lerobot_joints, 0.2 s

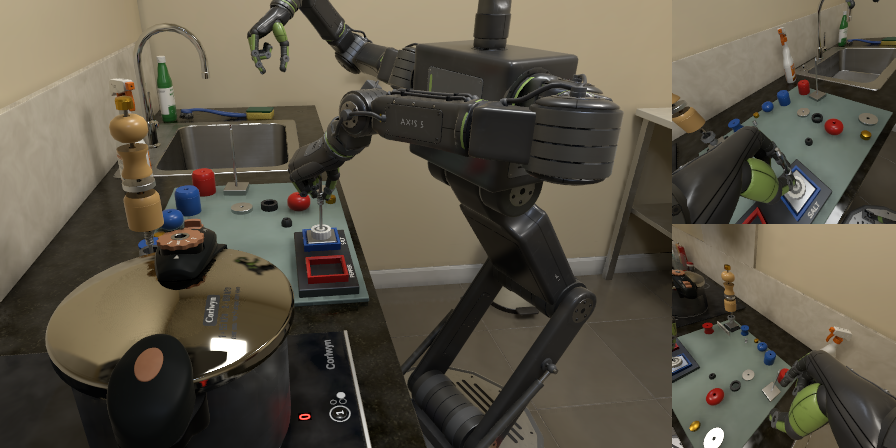R joints 109 96 -66 116 110 -88 34, 334 -367 292, -2 36 -93, 100 1 -2, 20, tips 15 22 124, 15 71 126, 7 43 74, -10 40 66, -21 39 60. L joints 101 44 -98 120 92 -43 40, 391 11 129, -26 -27 -93, -72 69 0, 1, tips 15 -36 124, 16 -58 126, 7 -45 63, -10 -43 56, -22 -41 51. Torso joints 431. Base. Camera 747 791 487, -40 -80 -44, -89 45 0
{"right_j1.pos": 109.1, "right_j2.pos": 95.8, "right_j3.pos": -65.9, "right_j4.pos": 116.4, "right_j5.pos": 109.7, "right_j6.pos": -87.8, "right_j7.pos": 34.0, "right_grip.pos": 21, "right_thumb_x.pos": 14.6, "right_thumb_y.pos": 22.4, "right_thumb_z.pos": 124.0, "right_index_x.pos": 15.3, "right_index_y.pos": 71.4, "right_index_z.pos": 125.6, "right_middle_x.pos": 6.5, "right_middle_y.pos": 43.3, "right_middle_z.pos": 73.7, "right_ring_x.pos": -9.8, "right_ring_y.pos": 40.2, "right_ring_z.pos": 65.9, "right_little_x.pos": -21.1, "right_little_y.pos": 39.1, "right_little_z.pos": 59.5, "left_j1.pos": 101.3, "left_j2.pos": 43.8, "left_j3.pos": -98.4, "left_j4.pos": 119.5, "left_j5.pos": 92.3, "left_j6.pos": -43.3, "left_j7.pos": 40.4, "left_grip.pos": 1, "left_thumb_x.pos": 14.9, "left_thumb_y.pos": -35.9, "left_thumb_z.pos": 124.4, "left_index_x.pos": 16.1, "left_index_y.pos": -58.4, "left_index_z.pos": 125.5, "left_middle_x.pos": 6.7, "left_middle_y.pos": -45.0, "left_middle_z.pos": 62.7, "left_ring_x.pos": -10.4, "left_ring_y.pos": -42.6, "left_ring_z.pos": 55.7, "left_little_x.pos": -21.9, "left_little_y.pos": -41.4, "left_little_z.pos": 50.9, "t1.pos": 431.4, "forward.pos": 0.0, "left.pos": 0.0, "turn_left.pos": 0.0}

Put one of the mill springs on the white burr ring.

{"right_j1.pos": 109.1, "right_j2.pos": 95.8, "right_j3.pos": -65.9, "right_j4.pos": 116.4, "right_j5.pos": 109.8, "right_j6.pos": -87.8, "right_j7.pos": 34.0, "right_grip.pos": 21, "right_thumb_x.pos": 14.8, "right_thumb_y.pos": 21.8, "right_thumb_z.pos": 124.1, "right_index_x.pos": 15.2, "right_index_y.pos": 71.1, "right_index_z.pos": 125.6, "right_middle_x.pos": 6.5, "right_middle_y.pos": 43.3, "right_middle_z.pos": 73.6, "right_ring_x.pos": -9.9, "right_ring_y.pos": 40.2, "right_ring_z.pos": 65.9, "right_little_x.pos": -21.6, "right_little_y.pos": 39.1, "right_little_z.pos": 59.6, "left_j1.pos": 97.5, "left_j2.pos": 43.8, "left_j3.pos": -100.5, "left_j4.pos": 119.9, "left_j5.pos": 86.4, "left_j6.pos": -40.5, "left_j7.pos": 41.8, "left_grip.pos": 0, "left_thumb_x.pos": 15.9, "left_thumb_y.pos": -44.4, "left_thumb_z.pos": 121.1, "left_index_x.pos": 17.7, "left_index_y.pos": -49.8, "left_index_z.pos": 122.6, "left_middle_x.pos": 6.7, "left_middle_y.pos": -45.0, "left_middle_z.pos": 62.7, "left_ring_x.pos": -10.7, "left_ring_y.pos": -42.9, "left_ring_z.pos": 55.4, "left_little_x.pos": -21.5, "left_little_y.pos": -41.4, "left_little_z.pos": 50.9, "t1.pos": 431.4, "forward.pos": 0.2, "left.pos": 0.2, "turn_left.pos": 0.0}
